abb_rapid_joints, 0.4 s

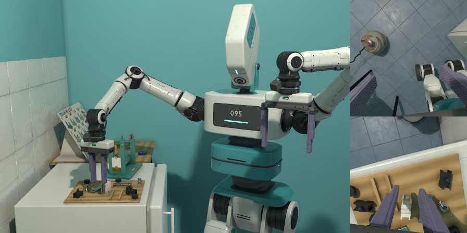R joints -38 128 13 91 -57 62 -1, 455 -451 80, 0 0 -100, 19 -98 0, 38. L joints -12 137 35 111 -42 87 -140, 353 263 299, 0 0 -100, 0 -100 0, 128. Torso joints 355. Base. Camera 1494 613 607, -82 -55 -18, -55 83 -1
T_ROB_R: MoveAbsJ [-38.0,128.1,12.9,91.2,-57.4,61.6,-0.7], vmax, fine, tool0;
T_ROB_R: g_MoveTo 38.1;
T_ROB_L: MoveAbsJ [-11.6,136.9,35.4,110.7,-41.6,87.4,-140.4], vmax, fine, tool0;
T_ROB_L: g_MoveTo 128.0;
Set_torso [355.4];
Set_base [0.0,0.0,0.0];

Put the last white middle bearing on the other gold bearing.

T_ROB_R: MoveAbsJ [-27.5,123.2,6.1,98.9,-61.9,63.2,-1.4], vmax, fine, tool0;
T_ROB_L: MoveAbsJ [-11.9,137.0,35.4,110.5,-41.6,87.3,-140.6], vmax, fine, tool0;
Set_base [-0.2,0.0,0.0];
